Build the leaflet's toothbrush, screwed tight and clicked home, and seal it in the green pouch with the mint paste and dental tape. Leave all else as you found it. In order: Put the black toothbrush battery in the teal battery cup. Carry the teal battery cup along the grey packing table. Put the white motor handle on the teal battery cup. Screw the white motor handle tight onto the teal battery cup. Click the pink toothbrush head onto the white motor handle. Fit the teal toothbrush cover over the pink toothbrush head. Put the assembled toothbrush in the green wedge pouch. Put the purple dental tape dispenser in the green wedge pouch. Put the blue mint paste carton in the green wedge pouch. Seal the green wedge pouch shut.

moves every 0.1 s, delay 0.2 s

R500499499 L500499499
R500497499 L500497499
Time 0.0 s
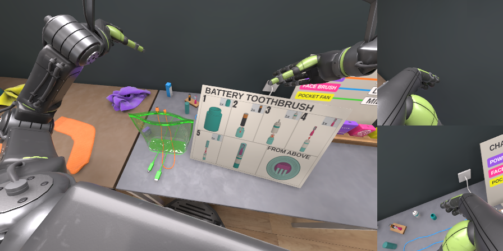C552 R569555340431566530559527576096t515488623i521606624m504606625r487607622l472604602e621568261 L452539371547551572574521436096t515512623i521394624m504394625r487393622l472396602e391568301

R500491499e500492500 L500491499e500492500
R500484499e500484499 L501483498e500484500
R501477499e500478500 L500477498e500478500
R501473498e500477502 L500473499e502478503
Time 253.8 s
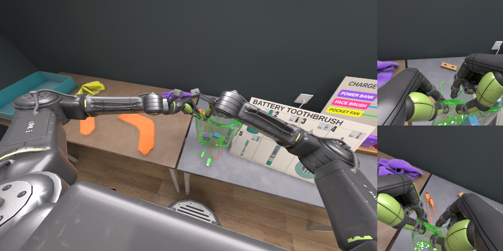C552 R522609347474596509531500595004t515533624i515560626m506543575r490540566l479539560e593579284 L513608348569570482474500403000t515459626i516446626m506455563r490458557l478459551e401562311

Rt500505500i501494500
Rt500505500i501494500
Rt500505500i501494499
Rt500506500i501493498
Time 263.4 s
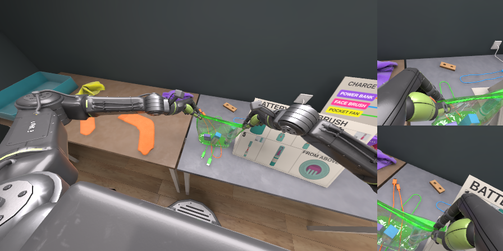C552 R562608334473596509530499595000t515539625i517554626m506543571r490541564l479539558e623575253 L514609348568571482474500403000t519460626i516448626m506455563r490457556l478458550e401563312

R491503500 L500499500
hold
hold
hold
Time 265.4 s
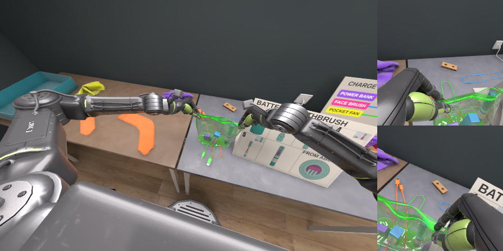C552 R558608335474596509531500595000t514536624i516555625m506543574r490540565l478539559e621576257 L513609349568571482475500403000t519460626i516448626m506455563r490457556l478458550e401562311

R503488498t500499500
R504485497i499505501
R504484497i500501500
R504484498i500498500
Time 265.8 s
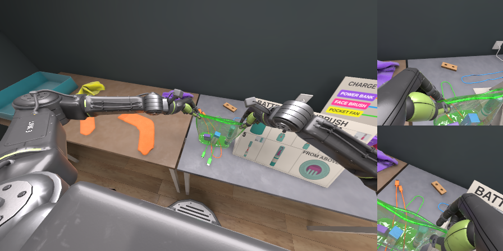C552 R559606334474596508531500595007t515531624i515564625m506543574r490541566l478539559e621575257 L513609349568571482475500403000t519460626i516448626m506455563r490457556l478458550e401562311

R503485498i500497500
R502491498i500497500
hold
hold
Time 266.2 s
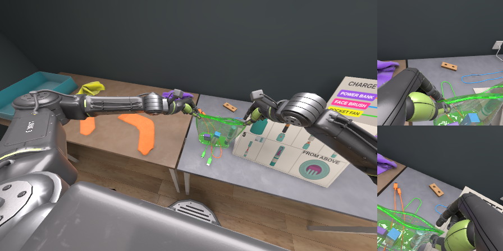C552 R561599334474596508531500595006t515532624i515563625m506543574r490541566l478539559e622572257 L513609349568571482475500403000t519460626i516448626m506455563r490457556l478458550e401562311

hold
hold
hold
R499499499
hold
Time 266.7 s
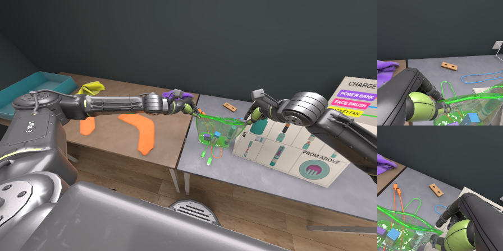C552 R561599334474596508531500595006t515532624i515561625m506543574r490541566l478539559e622572257 L513609348568571482475500403000t519460626i516448626m506455563r490457556l478458550e401562311

R499499499
hold
hold
R486499504500500501500t500494500i500507500
R472500509501499503500t500491500i500509500
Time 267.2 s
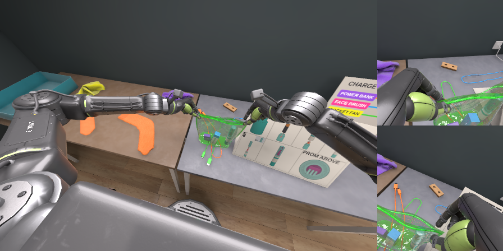C552 R561599334474596508531500595006t515532624i515561625m506543574r490541566l478539559e622572257 L513609348568571482475500403000t519460626i516448626m506455563r490457556l478458550e401562311

R462500512501499504500
R456500514501499504500t500496500e475506531
R454500515502499504500e472505531
R456502514502499504500e471507527 L500499498
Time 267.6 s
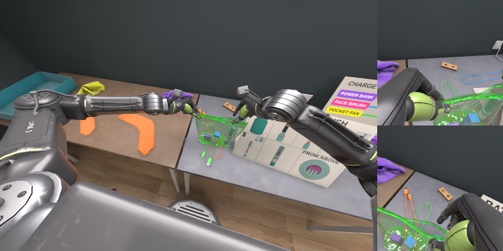C552 R547599338469595509530501595018t515524624i515570625m506543574r490541566l478539559e616575265 L513609349568571482475500403000t519460626i516448626m506455563r490457556l478458550e401562311

R466510510501499503500
R477517506501500502500
R486520503
R491519501
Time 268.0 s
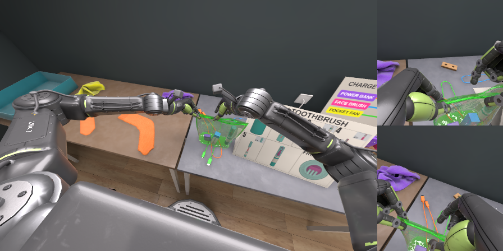C552 R530603344465593510528501596018t515523624i515570625m506543574r490541566l478539559e605578276 L513609348568571482475500403000t519460626i516448626m506455563r490457556l478458550e401562311

R496512500
hold
hold
hold
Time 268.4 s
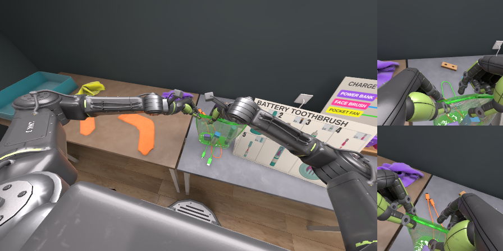C552 R527610345464593510529500596018t515523624i515570625m506543574r490541566l478539559e601582277 L513609348568571482475500403000t519460626i516448626m506455563r490457556l478458550e401562311

hold
hold
hold
R502499498
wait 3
Rt500505500i499496500
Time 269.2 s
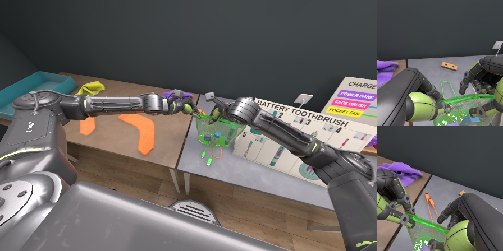C552 R527610345464593511529500596018t515523624i515570625m506543574r490541566l478539559e601583277 L513609348568571482475500403000t519460626i516448626m506455563r490457556l478458550e401562311

R500499499500499500500
Ri500495500
R500498499500500500500t500504500i500495500
Rt500504500i501495500
Ri500495500
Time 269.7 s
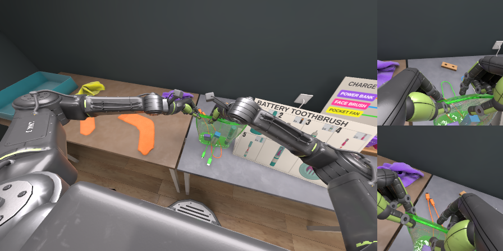C552 R527610345464593510528500596012t515528624i515567625m506543574r490541566l478539559e601582277 L513609348568571482475500403000t519460626i516448626m506455563r490457556l478458550e401562311

R501499499t500504500i501495500
Rt500504500i500495500
Rt500504500i501495500
Rt500504500i501495500
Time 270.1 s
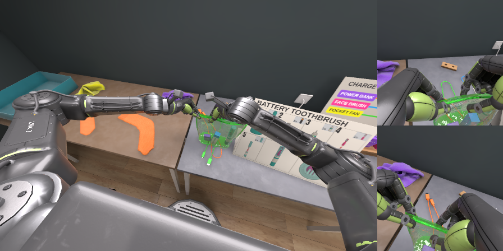C552 R527610345464593510528500596005t515532624i516561626m506543574r490541566l478539559e601582277 L513609348568571482475500403000t519460626i516448626m506455563r490457556l478458550e401562311

Rt500504500i501495500
Rt500504500i501494500
Rt500504500i501494499
Rt500504500i501494498
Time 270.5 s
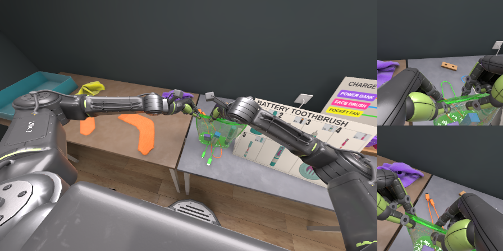C552 R527610345464593510528500596000t515537624i517556626m506543574r490541566l478539559e601582277 L513609348568571482475500403000t519460626i516448626m506455563r490457556l478458550e401562311

Rt500505500i501494498
Rt499506500
Rt500507500i500499500
R501499498t500505498i500496499m500500499
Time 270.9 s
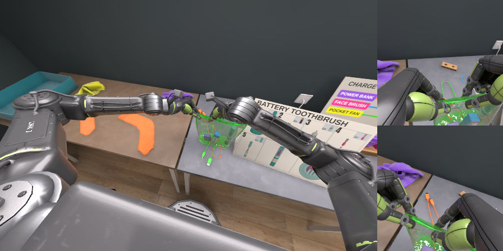C552 R527610345464593510528500596000t515539625i517554626m506543574r490541566l478539559e601582277 L513609348568571482475500403000t519460626i516448626m506455563r490457556l478458550e401562311

R508500497t500505498i500494498m500500498r500500499l501500499
R515500495500501500500t501506498i501491498r500500498l501500498
R520499494500502499500m500500498
R522499494t498508498
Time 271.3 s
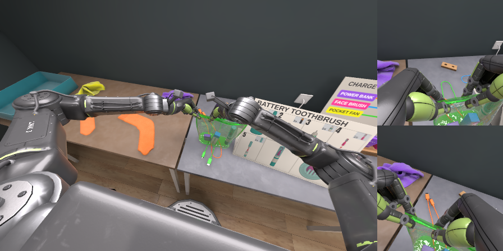C552 R528609345464593510528500596000t516540626i517554626m506543573r490541565l479539559e602582276 L513609348568571482474500403000t519460626i516448626m506455563r490457556l478458550e401562311

R522499495500501498500
R522499495e514493490
R524500494499502498500
R524499494
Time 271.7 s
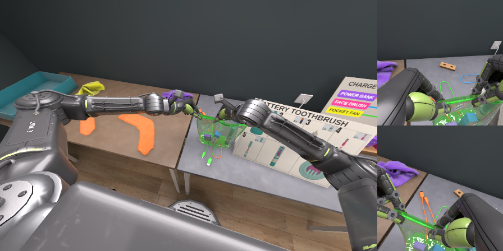C552 R534609343465593511529500596000t522538626i517552626m506543572r490540564l479539558e607582272 L514609347569570481474500404000t519460626i516448626m506455563r490457556l478458550e401563311

R523498495
R524499495499502498500
R517499496
hold
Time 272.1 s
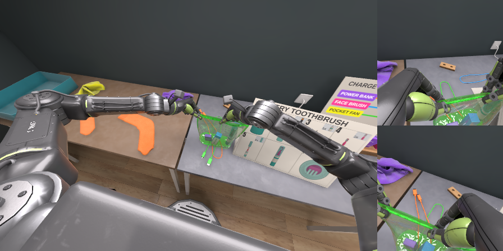C552 R541609341466593510530500595000t523538626i517552626m506543572r490540564l479539558e612580267 L514608348569570481474500403000t519460626i516448626m506455563r490457556l478458550e401563312

hold
hold
R506498500
R503498501t490508498i500497499
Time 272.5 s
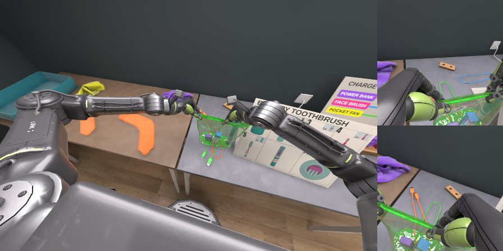C552 R544609340466594510530501595000t525538626i517551625m506543572r490540564l479539558e613580266 L514608347569570481474500404000t519460626i516448626m506455563r490457556l478458550e401563312

R501498501t490504498i499501500m500500501r500500501l500500501
R499498501t490501498i499504500m500500503r500500502l500500502
R498498501t490500498i499506501
R497498501t490501498i499506500
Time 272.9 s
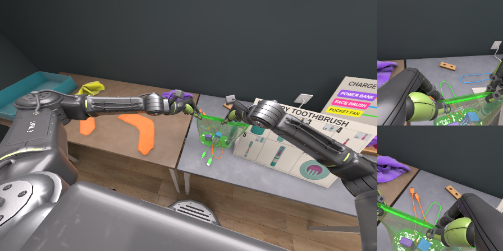C552 R543609341467594510531501595000t524538626i517551625m506543572r490540564l479539558e612580267 L514608348568570481474500403000t519460626i516448626m506455563r490457556l478458550e401563311

R495498501t494502498i499506499
R494498500501499500500i499506498
R496498500t499501499i499506498
R500498499500500500500t502500500i500501500
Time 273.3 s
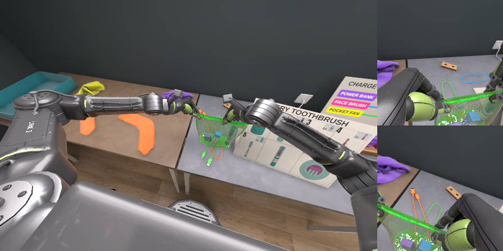C552 R542609342467594510531501595000t514537624i516555626m506543574r490540566l479539559e611580269 L513609348568571482475500403000t519460626i516448626m506455563r490457556l478458550e401562311

R507498497499500499500
R513499495500501498500i500497501
R516499495500501498500t501500501
R517499494
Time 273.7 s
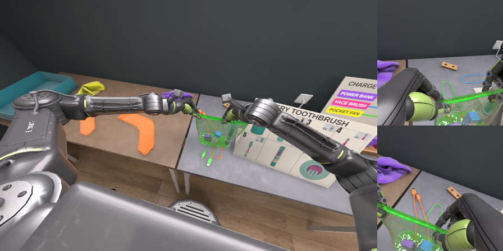C552 R542609342468594510530501595000t514538624i516558625m506543574r490540566l479539559e611580269 L513609348568571482475500403000t519460626i516448626m506455563r490457556l478458550e401562311

R517499494499501499500t501500500i501498499
R517499494499501498500t501502499i501497499m500500499r500500499l500500499
R516499495m500500498e509493491
R515499495500501499500i500498500
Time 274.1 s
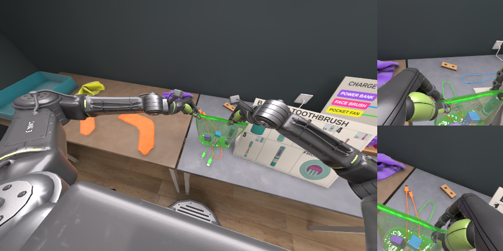C552 R549609340470595510532500595000t515538625i516556626m506543574r490540566l479539559e615579264 L513609348568571482475500403000t519460626i516448626m506455563r490457556l478458550e401562311

R510499496m500500498r500500499l500500499
hold
hold
hold
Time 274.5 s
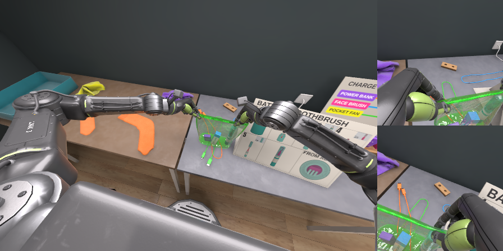C552 R555609338472595510533500594000t516539624i517555625m506543572r490540565l479539558e618577261 L513609348568571482475500403000t519460626i516448626m506455563r490457556l478458550e401562311

R507499497500500498500
R514499495499501497500
R517499494t499501500
R516499494499501498500
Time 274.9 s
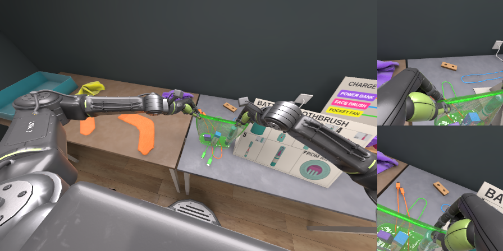C552 R557609337474596509533500594000t516538624i517555626m506543572r490540564l479539558e619577260 L513609348568571482475500403000t519460626i516448626m506455563r490457556l478458550e401562311

R516499494
R516499494500501499500i500499500
R515499494500501499500m500500501
R513499495
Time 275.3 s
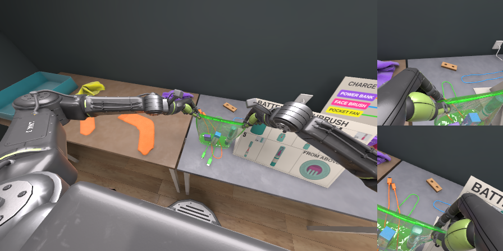C552 R564609335476597508535500594000t516538624i516555625m506543572r490540564l479539558e622575256 L513609348568571482475500403000t519460626i516448626m506455563r490457556l478458550e401562311

R508499496r500500501
Rt500499500i500502500m500500502r500500502l500500502
hold
hold
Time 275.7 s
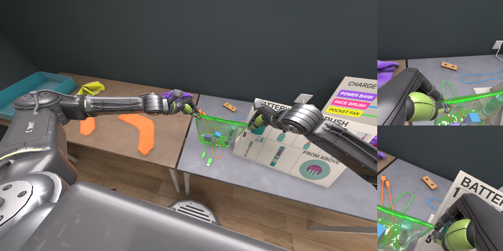C552 R569609334477597508535500594000t515539624i517554626m506543573r491540565l479539558e624574252 L513609348568571482475500403000t519460626i516448626m506455563r490457556l478458550e401562311

hold
hold
R499499499
hold
R499499500
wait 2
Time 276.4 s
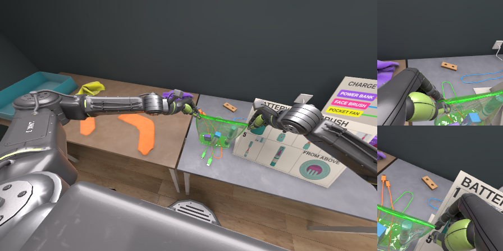C552 R569609334477597508535500594000t515538624i516556626m506543574r490540566l478539560e624574252 L513609348568571482475500403000t519460626i516448626m506455563r490457556l478458550e401562311

hold
Rt500493500i499506500
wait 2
R498499499
R487499502500499501500
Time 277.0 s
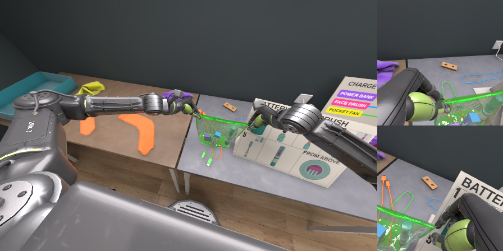C552 R569609334477597508535500594003t515534624i516560625m506543574r490540566l478539560e624574252 L513609348568571482475500403000t519460626i516448626m506455563r490457556l478458550e401562311

R475499505
R467498507501499502500e486505523
R462498508502498503500e483505525
R461498509501498503500
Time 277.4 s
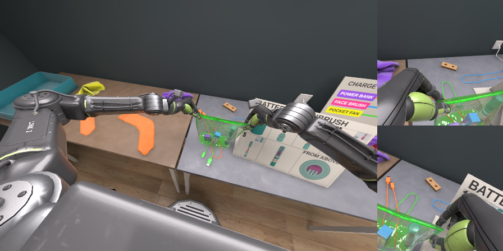C552 R565609335476597508534501594006t515531624i516562625m506544574r490540566l478539560e621576256 L513609348568571482475500403000t519460626i516448626m506455563r490457556l478458550e400562311

R462499508501498503500
R466499507501498503500
R473499505501499503500
R485499503
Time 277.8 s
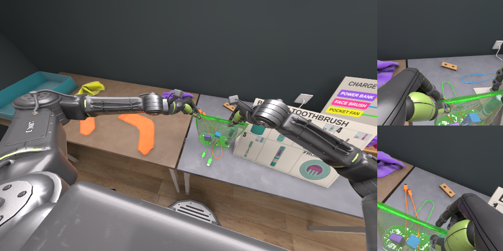C552 R548609339472596509532501595006t515531624i516562625m506544574r490540566l478539560e613578267 L513609348568571482475500403000t519460626i516448626m506455563r490457556l478458550e401562311

hold
hold
R501499498
hold
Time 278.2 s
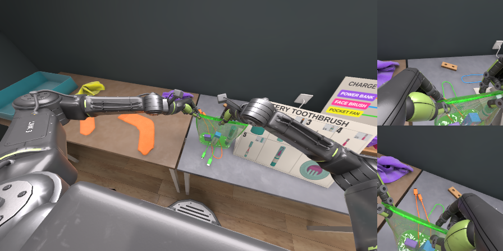C552 R538609341469595509531501595006t515531624i516562625m506544574r490540566l478539560e609580271 L513609348568571482475500403000t519460626i516448626m506455563r490457556l478458550e401562311

hold
Rt500504500i500495500
R500499499500499500500
Rt500504500i501495500
Rt500504500i501494500
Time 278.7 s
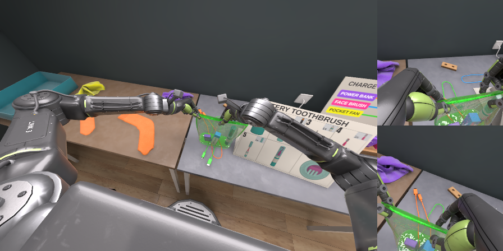C552 R538609341469595510531501595005t515532624i516561626m506543574r490540566l478539560e609580271 L513609348568571482475500403000t519460626i516448626m506455563r490457556l478458550e401562311

Ri501494500
R502498498t500503500i501494499
R507499497500501499500t500504500i501493498
R513499496
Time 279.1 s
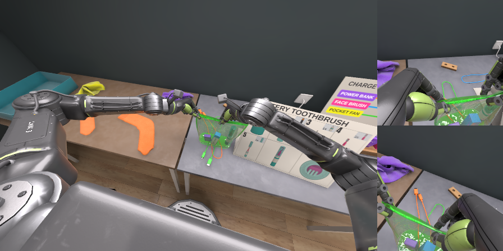C552 R538609341469595509530501595000t515536624i516555626m506543574r490540566l478539560e609580271 L513609348568571482475500403000t519460626i516448626m506455563r490457556l478458550e401562311

R517499495500501499500t499506500
R519499494500501499500t499507500i500499500
R519500494499501498500t499509497i501493498
R519500494499501498500t500521492i503480492m500500497r500500497l501500498e511493490
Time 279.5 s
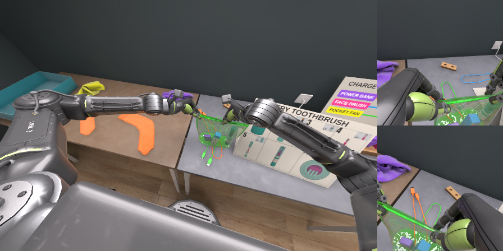C552 R543609340470595510531500595000t517537625i517552626m506543574r490540566l478539560e611580268 L513608348568571482474500403000t519460626i516448626m506455563r490457556l478458550e401562311

R519500495499501498500t502531485i506468484
R523500495499502497500t502535483i506467482m500500497l501500497
R526500494m500500497r500500497l501500497
R527500494499503497500t501536483m500500497
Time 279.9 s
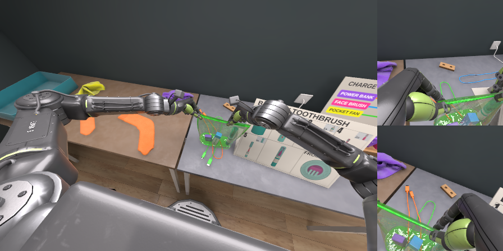C552 R548609339471595509531500595000t518537626i518551626m506544572r491540564l479539558e615578265 L515608347569570481473500404000t519460626i517448626m506455563r490457556l478458550e402563312

R524501496i506468482m500500497r499500497l500500498
R520501497t499538482m500500497r499500497l500500498
Rm500500497l500500498
Rm500500497r500501497l500501498
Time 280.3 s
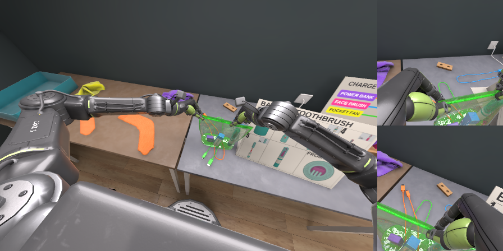C552 R553609337472595509532500595000t528537626i518545624m506544569r491540561l479539555e618577261 L516608346569570480473500404000t520460626i517448626m506455563r490457556l478458550e402563312

Rt493538483m500500497r500500498l500500498
R508499500t491531487i504480489m500500499r500501500l500500499
R501499502500501499500t487514494i500498498m500500505r500499503l500500503
R496499502t486499498i498512501m500500509r500500506l500499504
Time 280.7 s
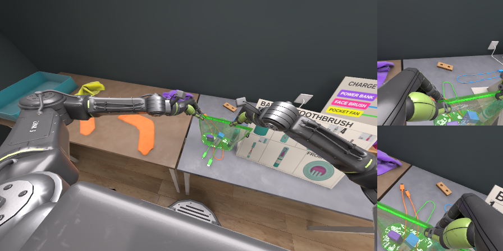C552 R553609337472596509532501595000t529537626i518545623m507544565r490540558l479540553e618577261 L516608346569570480473500404000t520460626i517448626m506455563r490457556l478458550e402563312

R494499502t485496499i498515502m500500509
R496498501500501500500t484494499i498514501r500499503l500500502
Rt493495500r500500502l501500502
Rt499498500i500502500r500500502
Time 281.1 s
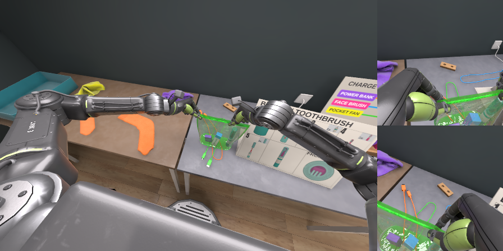C552 R550609338473596509532500595000t519537624i516555625m507543572r490540563l478539556e615578264 L513609348568571482475500403000t520460626i516448626m506455563r490457556l478458550e401563311

Rt502500500i500499500l501500502
Rt502504500i500497500r500500502l500500502
Rt501505500i500495500
R500500499500499500500t501504500
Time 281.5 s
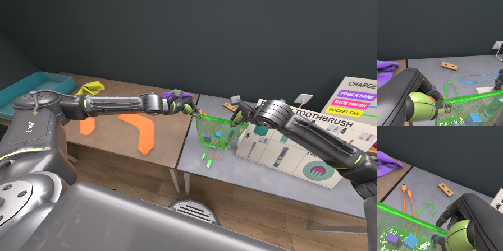C552 R550609339472596509533501595005t513532624i516562625m507544575r490540565l479539558e615578265 L513609348568571482475500403000t520460626i516448626m506455563r490457556l478458550e401562311

Rt501504500i501495500
R500499499t501504500i501495500
Rt500504500i500495500
Rt500504500i501495499
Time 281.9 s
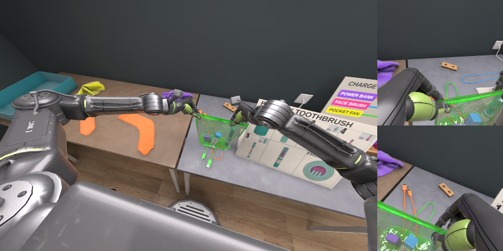C552 R550609339472596509532501595000t515537624i516557626m507544575r490540566l479539560e615578264 L513609348568571482475500403000t520460626i516448626m506455563r490457556l478458550e401562311

Rt500505500i501494499
Rt500506500i501494499
Rt500504500i500498499
Rt500493498i498509499
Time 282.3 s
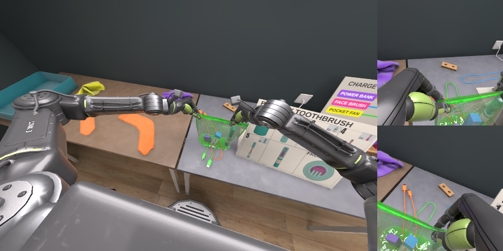C552 R550609339472596509532501595000t515539625i516555626m507544575r490540567l479539560e615578264 L513609348568571482475500403000t520460626i516448626m506455563r490457556l478458550e401562311

Rt501491497i499509498
R506499497500501499500t500490497i499508497
R514499495500501498500t500496500i500502500
R512499496t500500501i500498501
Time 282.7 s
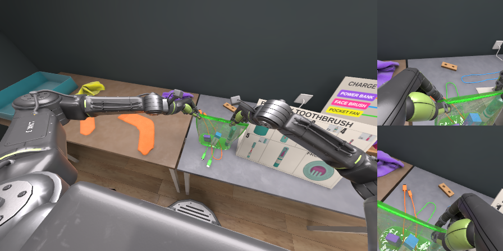C552 R550609339472596509532501595001t515536624i516560625m507544575r490540567l479539560e615578264 L513609348568571482475500403000t520460626i516448626m506455563r490457556l478458550e401562311

R505499498
hold
Rt500501500
Rt500503500i501497500
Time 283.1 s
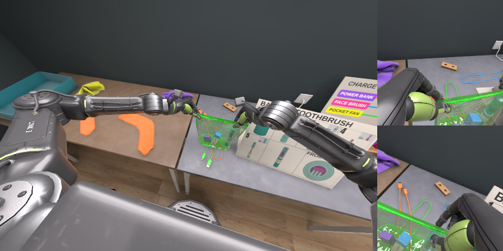C552 R554609338474596509532500595006t515532624i515562625m507544575r490540567l479539560e617577262 L513609348568571482475500403000t520460626i516448626m506455563r490457556l478458550e401562311

Rt500504500i501495500
Rt500504500
Rt500504500i500495500
Rt499504500i500495500
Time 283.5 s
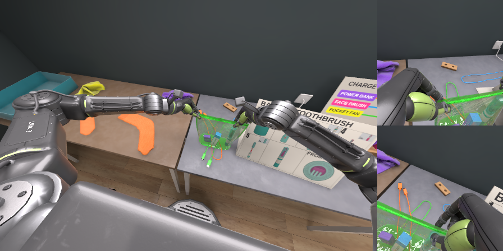C552 R554609338474596509532500595002t515534624i516559625m507544575r490540567l479539560e617577262 L513609348568571482475500403000t520460626i516448626m506455563r490457556l478458550e401562311

Ri500495500
Rt500504500i501494499
Rt500505500i501493498
Rt500507500
